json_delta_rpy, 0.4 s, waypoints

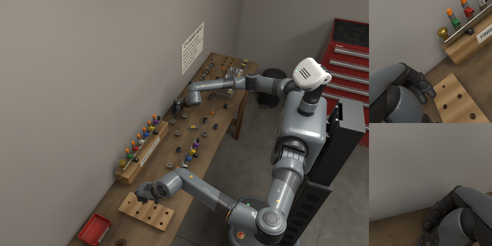R 726 -191 24, 28 25 -93, 67 -75 1, 5, tips 17 37 124, 24 58 125, 6 58 125, -13 40 67. L 560 464 161, 0 0 -100, -100 7 0, 41, tips 17 -18 124, 26 -75 124, 6 -76 125, -13 -40 67. Base. Camera 211 963 1194, 26 -66 -71, -93 -36 0

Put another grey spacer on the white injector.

{"right": {"position": {"x": -1.3, "y": 2.0, "z": 12.7}, "rotation": {"roll": -4.6, "pitch": 4.4, "yaw": 5.7}, "grip": 0.45, "thumb": {"thumb_x": -1.1, "thumb_y": -20.2, "thumb_z": -0.4}, "index": {"index_x": 1.2, "index_y": 17.4, "index_z": -0.1}, "middle": {"middle_x": 0.0, "middle_y": 17.6, "middle_z": -0.1}, "ring": {"ring_x": 0.0, "ring_y": 0.0, "ring_z": 0.1}}, "left": {"position": {"x": 0.2, "y": -0.2, "z": 0.0}, "thumb": {"thumb_x": -0.1, "thumb_y": 0.0, "thumb_z": 0.0}, "index": {"index_x": -0.1, "index_y": -0.1, "index_z": 0.0}, "middle": {"middle_x": 0.0, "middle_y": 0.2, "middle_z": -0.7}, "ring": {"ring_x": -0.2, "ring_y": 0.3, "ring_z": -0.4}}}
